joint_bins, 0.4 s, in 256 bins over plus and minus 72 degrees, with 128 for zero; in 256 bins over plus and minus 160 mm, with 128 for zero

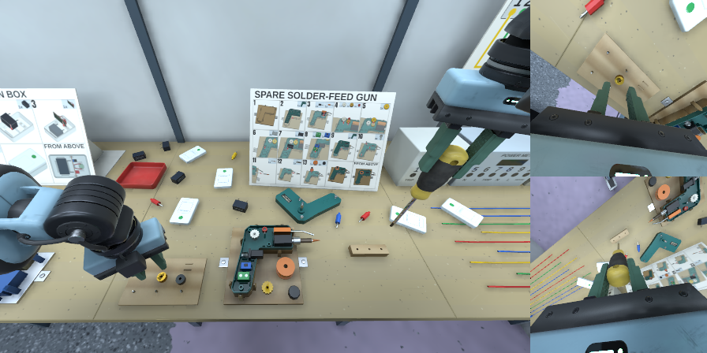R joints 140 55 -83 114 -67 108 -98, 420 -263 302, -1 1 -100, 34 94 0, 31. L joints 117 60 -100 136 -97 83 -74, 360 237 68, 0 0 -100, 50 -86 -1, 30. Torso joints 392. Base. Head 0 45. Camera 201 0 498, 71 0 -71, 0 -100 0

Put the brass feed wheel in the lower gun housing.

128 128 128 128 128 128 128 1 127 128 125 127 126 126 128 70 129 128 128 128 128 128
